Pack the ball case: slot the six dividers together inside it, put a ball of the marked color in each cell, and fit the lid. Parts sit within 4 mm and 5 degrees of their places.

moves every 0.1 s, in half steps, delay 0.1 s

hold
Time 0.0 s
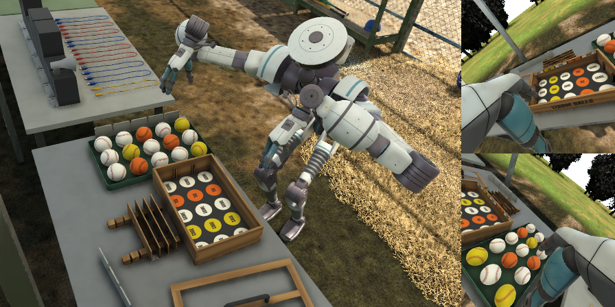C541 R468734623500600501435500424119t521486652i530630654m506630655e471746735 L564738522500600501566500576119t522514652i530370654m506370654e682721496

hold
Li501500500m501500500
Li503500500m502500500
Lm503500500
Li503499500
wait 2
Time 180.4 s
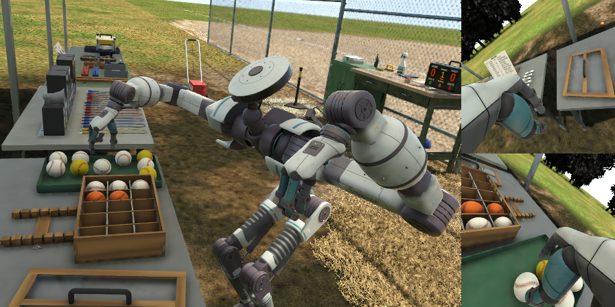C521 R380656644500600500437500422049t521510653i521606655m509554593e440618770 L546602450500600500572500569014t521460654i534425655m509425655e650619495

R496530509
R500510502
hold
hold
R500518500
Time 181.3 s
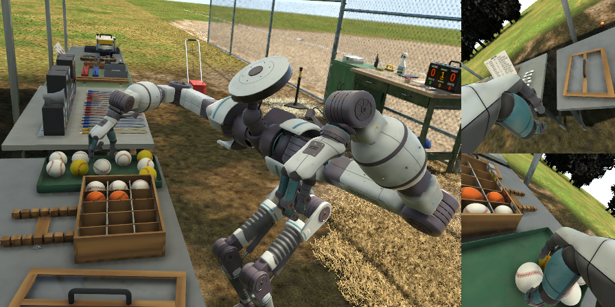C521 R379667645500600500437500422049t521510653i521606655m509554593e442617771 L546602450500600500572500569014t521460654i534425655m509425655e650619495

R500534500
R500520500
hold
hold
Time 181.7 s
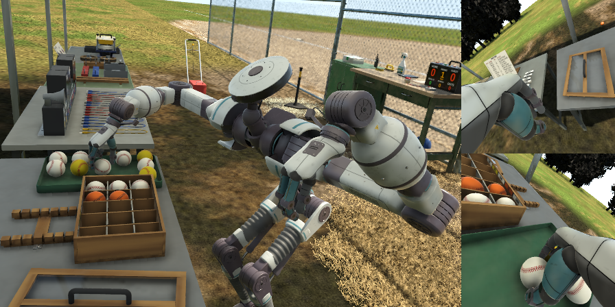C521 R379673645500600500437500422049t521510653i521606655m509554593e442617771 L546602450500600500572500569014t521460654i534425655m509425655e650619495

Rt500501500i500498500
Rt500505500i500495500
hold
Ri500495500
Rt500501500i500498500
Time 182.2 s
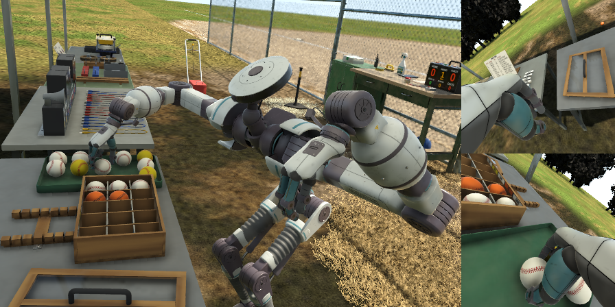C521 R379673645500600500437500422045t521513653i521602655m509554593e442617771 L546602450500600500572500569014t521460654i534425655m509425655e650619495

Rt501506500i501494500m500500498
Rt500510499i501489499m500499496
Rt500512499i501488499
Rt500513499i501487499m500500496
Rt501513499m500500496
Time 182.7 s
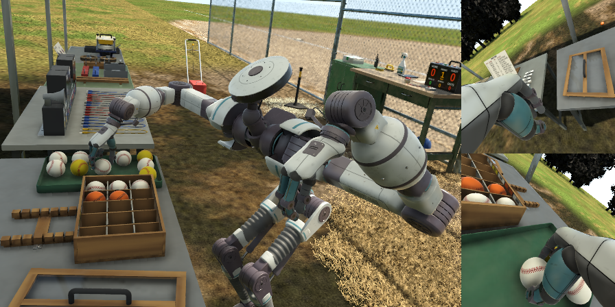C521 R379673645500600500437500422042t521514653i521601654m509553589e442617771 L546602450500600500572500569014t521460654i534425655m509425655e650619495

Rm500500496
Rm500500496
hold
R500494500m500500496
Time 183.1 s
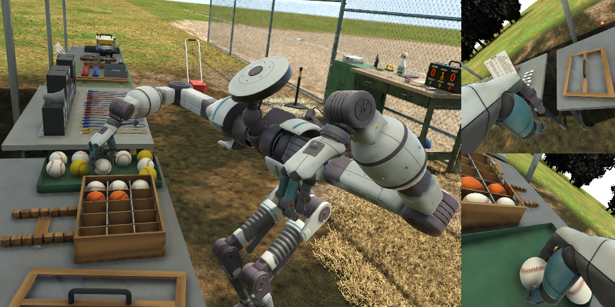C521 R379673645500600500437500422042t521514653i521601654m509554584e442617771 L546602450500600500572500569014t521460654i534425655m509425655e650619495

R500472500
R500442498m500501497
R501416494
R504402485500498500500
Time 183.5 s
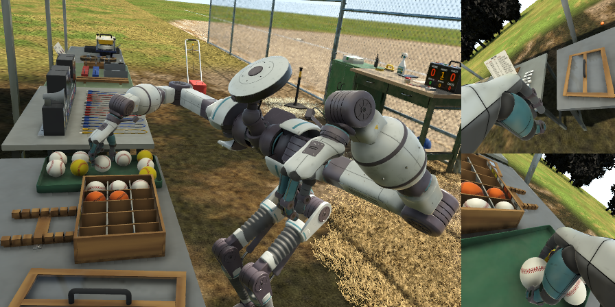C521 R379665645500600500437500422043t521514653i521601654m509554580e442617771 L546602450500600500572500569014t521460654i534425655m509425655e650619495

R511414457500494500500t500513499m500501498
R516438430502488500500
R520466408502484499500e423526431
R523488396500484498500e423520420
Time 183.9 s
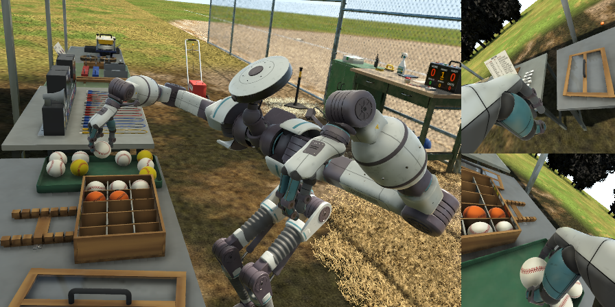C521 R382648634499600500442500418043t521514653i521601654m509556578e429622760 L546602450500600500572500569014t521460654i534425655m509425655e650619495

R525498393500484500500e429520422
R527502393500484500500
R525500395500484500500
R525500395498484500500
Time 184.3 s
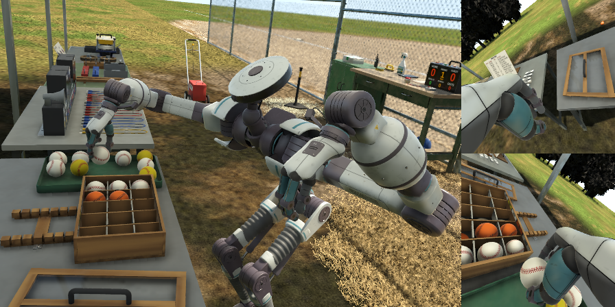C521 R388648611500600501453501412043t521514653i521601654m509556578e414627741 L546602450500600500572500569014t521460654i534425655m509425655e650619495

R525500395498484501500
R525498395500484502500e451510401
R525498395500484500500e456506400
R525498395498484500500e462508399
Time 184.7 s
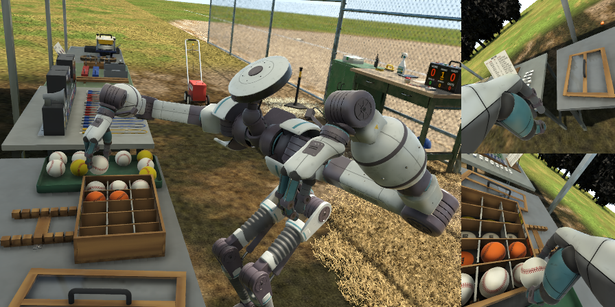C521 R393648588500600501464501407043t521514653i521601654m509556578e403629719 L546602450500600500572500569014t521460654i534425655m509425655e650619495

R525502395498484500500e468508401
R525500395500484502500
R524500397500482502500
R525504401498482500500
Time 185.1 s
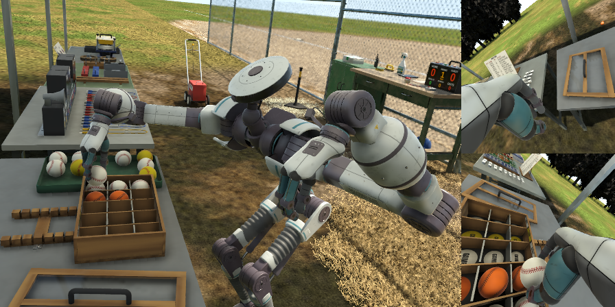C521 R399648565500600501476501403043t521514653i521601654m509556578e397631696 L546602450500600500572500569014t521460654i534425655m509425655e650619495

R521518419498486500500
R513532441498492501500
R507548465498496501500
R504556483
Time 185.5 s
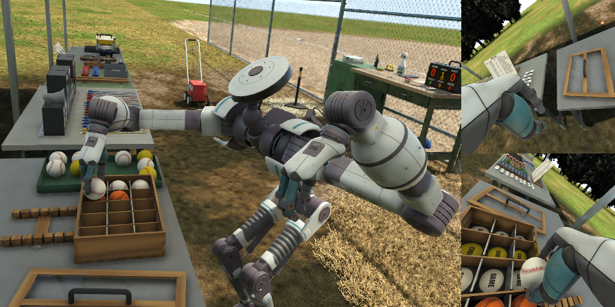C521 R403653549500600500485500401043t521514653i521601654m509556578e396635683 L546603450500600500572500569014t521460654i534425655m509425655e650619495

R501556494
R500548498
R500528500500500500500
hold
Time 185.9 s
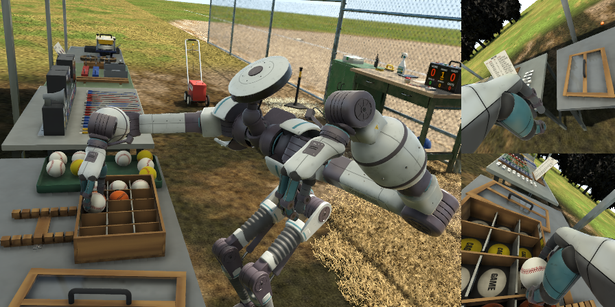C521 R403664548500600500485500401043t521514653i521601654m509556578e396640684 L546602450500600500572500569014t521460654i534425655m509425655e650619495

hold
R500500500t501510500i501490500
R500502500t500503500i500497500
Rt500499500i500501500
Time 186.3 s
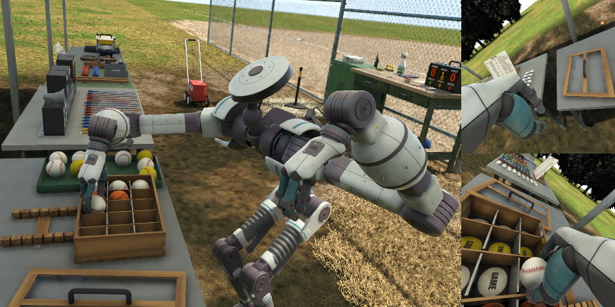C521 R403665548500600500485500401044t521514653i521601655m509556578e396640684 L546602450500600500572500569014t521460654i534425655m509425655e650619495

R500494500
R500470500t500499500i500501500
R497448503t500497500i500503500m500499505
R485442519500504500500t500496500i500504500m500498509
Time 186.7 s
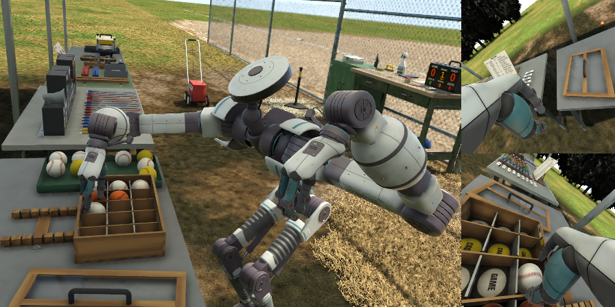C521 R403659548500600500485500401046t521513653i521603655m509555579e396638683 L546602450500600500572500569014t521460654i534425655m509425655e650619495

R470452538500510500500m500498509e499466529
R454472560500514500500m500500508
R441490576500518500500m500501506
R435500584500520498500
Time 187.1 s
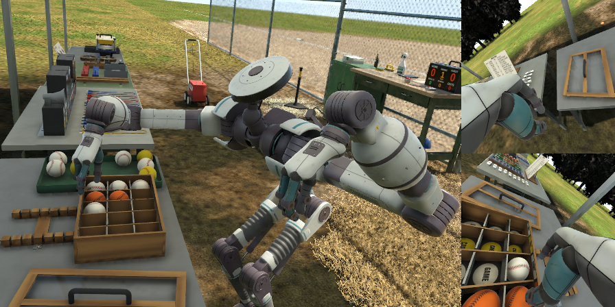C521 R393652559500600500475500403049t521510653i521606655m509554590e397633695 L546603450500600500572500569014t521460654i534425655m509425655e650619495

R433500584500520500500
R435500584500520500500m500500501
R435500584502520500500
R432500586502520500500
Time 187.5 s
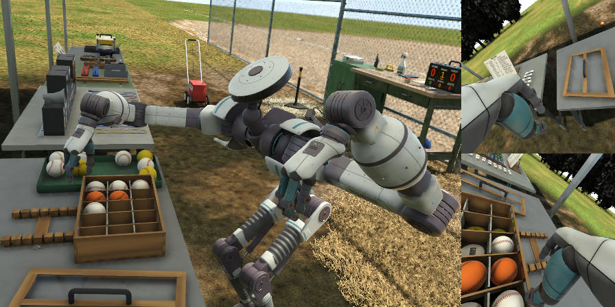C521 R379652578500600500461500408050t521510653i521606655m509554592e401633711 L546602450500600500572500569014t521460654i534425655m509425655e650619495

R432500586500520500500e524488568
R432500586500520500500e526486569
R433498584500520500500
R435500584502520500500
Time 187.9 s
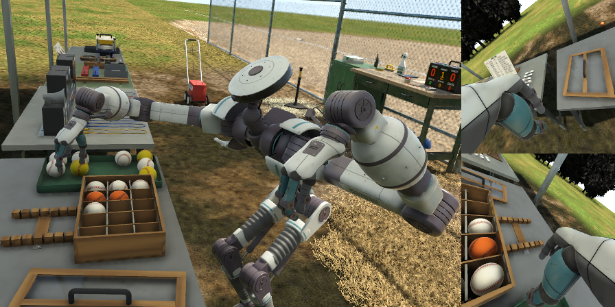C521 R364652596500600499447500415050t521510653i521606655m509554592e406630726 L546602450500600500572500569014t521460654i534425655m509425655e650619495

R435500584502520500500
R432500586500520500500
R432500586500520500500
R435500584501518502500
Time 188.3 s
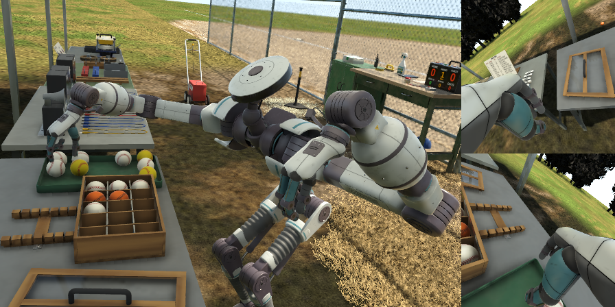C521 R349652615501600499435500424050t521510653i521606655m509554592e411629736 L546602450500600500572500569014t521460654i534425655m509425655e650619495

R438502581501518502500e522488537
R448506567500518500500e517486529
R460514552500514500500e515496522
R473530534501508502500
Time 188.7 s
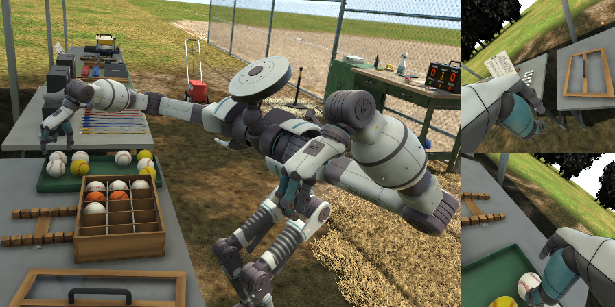C521 R338654629501600499426500433050t521510653i521606655m509554592e415627742 L546602450500600500572500569014t521460654i534425655m509425655e650619495

R485540519
R494530507
hold
R500500500
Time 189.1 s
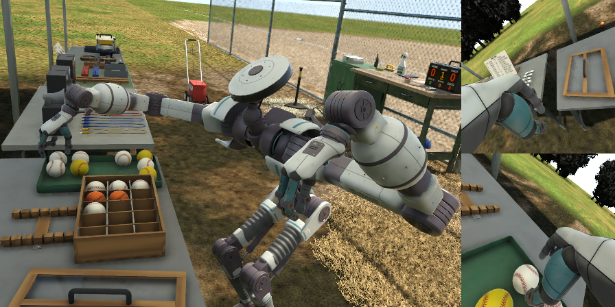C521 R335660632500600500425500433050t521510653i521606655m509554592e416628744 L546602450500600500572500569014t521460654i534425655m509425655e650619495

hold
R500502500
R500518498
R500536498
R499544498500502498500
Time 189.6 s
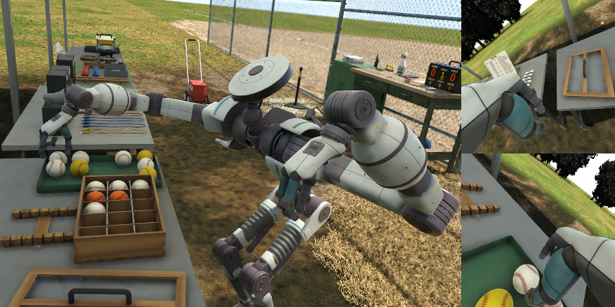C521 R336662632500600500425500433050t521510653i521606655m509554592e417629744 L546602450500600500572500569014t521460654i534425655m509425655e650619495

R499544498
R500540498
R502534500
R500520500
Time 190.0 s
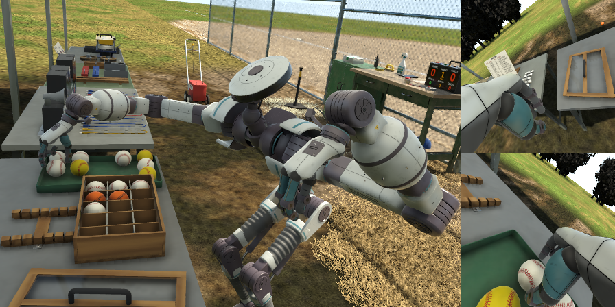C521 R335671631501600500425501434050t521510653i521606655m509554592e417631745 L546602450500600500572500569014t521460654i534425655m509425655e650619495

R500506500
hold
Rt500502500i500498500
Rt500505500i500495500
hold
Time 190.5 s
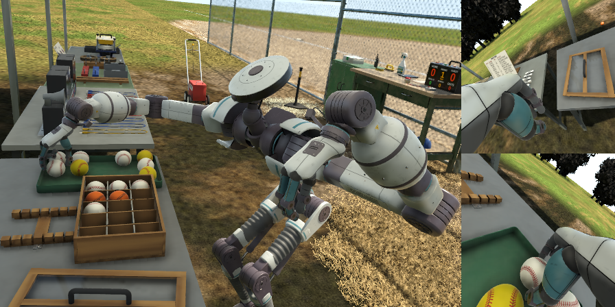C521 R336673631500600500425501434047t521511653i521604655m509554592e417631745 L546602450500600500572500569014t521460654i534425655m509425655e650619495

Rt500505500i500495500
Rt500501500i500498500
Rt501505500i501494500m500500499
Rt501510499i502490499m500499496
Rt501512499i502488499
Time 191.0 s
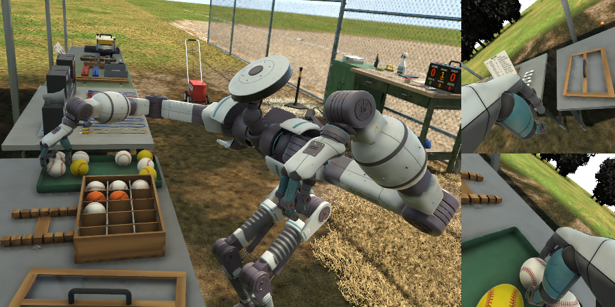C521 R335673631500600500425501434044t521513653i521601655m509554592e417631745 L546602450500600500572500569014t521460654i534425655m509425655e650619495

Rt500513499i501487499m500500496
Rt500513499m500500496
Rm500500496
Rm500500496
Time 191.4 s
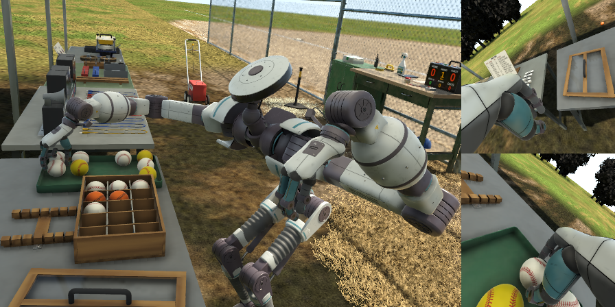C521 R335673631500600500425501434042t521514653i521600654m509554586e417631745 L546602450500600500572500569014t521460654i534425655m509425655e650619495

hold
R500494500m500500496
R500470500
R500440498
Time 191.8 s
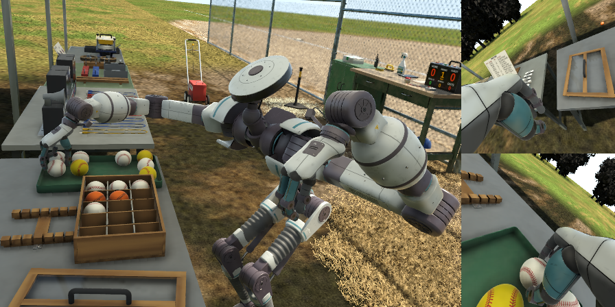C521 R335672631501600500425501434042t521514653i521600654m509554582e417631745 L546602450500600500572500569014t521460654i534425655m509425655e650619495

R505412495m500501498
R516400487e490476489
R536414466
R558440445
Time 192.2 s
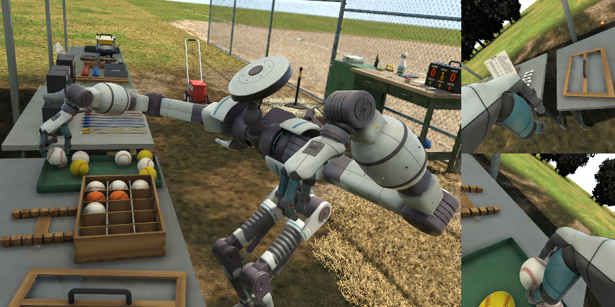C521 R338653630500600500425500434042t521514653i521600654m509555580e415627742 L546602450500600500572500569014t521460654i534425655m509425655e650619495

R574470430
R579490427
R582500424
R581500426e480502466
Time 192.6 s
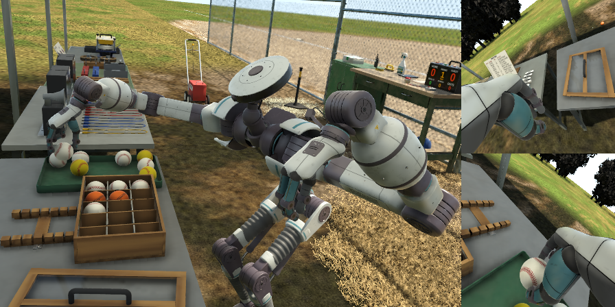C521 R354648615500600500425500434043t521514653i521600654m509555579e411628735 L546602450500600500572500569014t521460654i534425655m509425655e650619495

R582500424e476500457
R582498424e474502450
R583500424500498498500
R583500426
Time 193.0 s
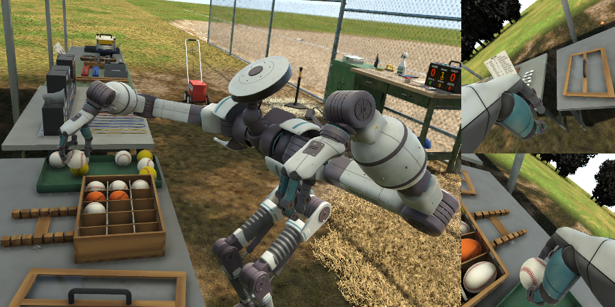C521 R372648599500600500425500434043t521514653i521600654m509555579e405628725 L546602450500600500572500569014t521460654i534425655m509425655e650619495

R581500426
R581500426
R582498424
R582498424e476496415
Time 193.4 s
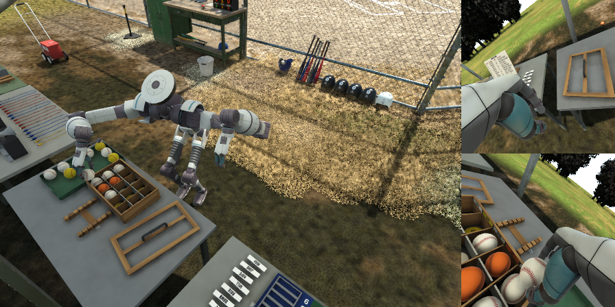C542 R280798542500600500473500404043t521514653i521600654m509555579e220779653 L484752516500600500523500597014t521460654i534425655m509425655e546769610

R608500482e529494416
R610500483e535496414
R610500483
R606502482
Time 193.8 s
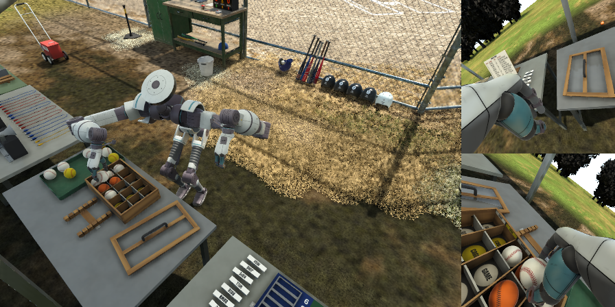C542 R304798538500600500473500404043t521514653i521600654m509555579e227778634 L484752516500600500523500597014t521460654i534425655m509425655e546769610

R590516485
R566530489
R541546495
R521556497
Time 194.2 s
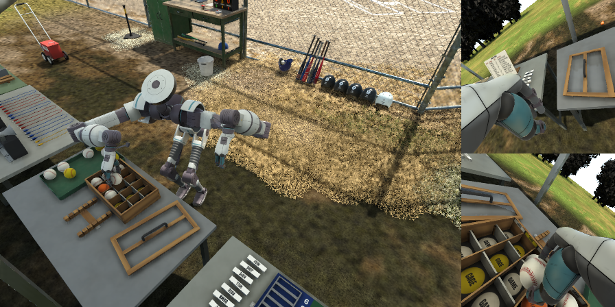C542 R321803536500600501473500404043t521514653i521600654m509555579e235781622 L484753515500600500523500597014t521460654i534425655m509425655e546769610

R510558499
R503550500
R500528500
hold
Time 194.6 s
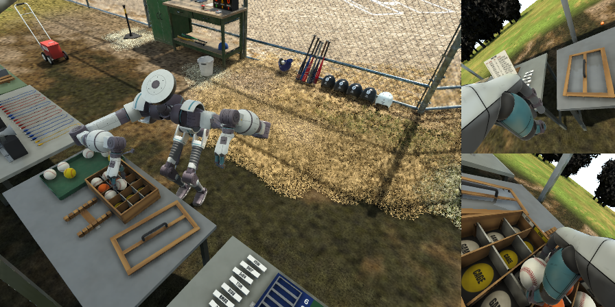C542 R323814535500600501473500404043t521514653i521600654m509555579e235787622 L484752516500600500523500597014t521460654i534425655m509425655e546769610

hold
R499500499
R499502496t501510500i501490500m500501499
Rt500503500i500497500m500501500
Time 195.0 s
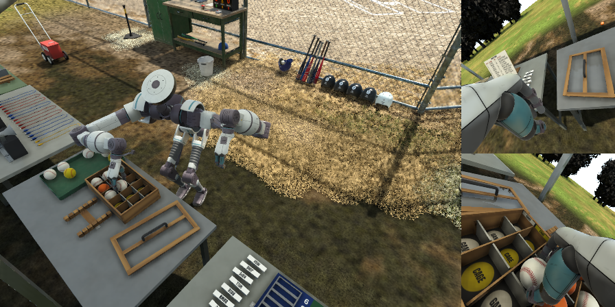C542 R323814535500600500473500404043t521514653i521600654m509555579e235787623 L484752516500600500523500597014t521460654i534425655m509425655e546769610

Rt500499500i500501500m500499500
Rm500499501
Rt500499500i500501500
Rt500496500i500504500m500500505
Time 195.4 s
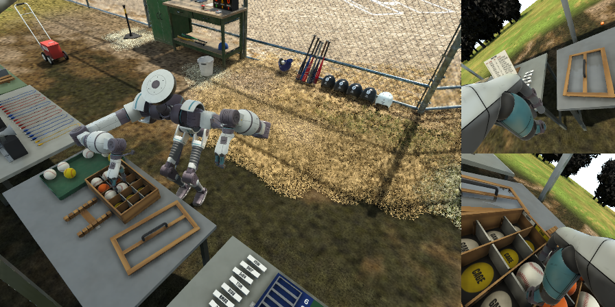C542 R323814535500600500473500404044t521514653i521601655m509555580e235787622 L484752516500600500523500597014t521460654i534425655m509425655e546769610

Ri500505500m500500507
Rm500499509
Rm500500507
Rm500500506
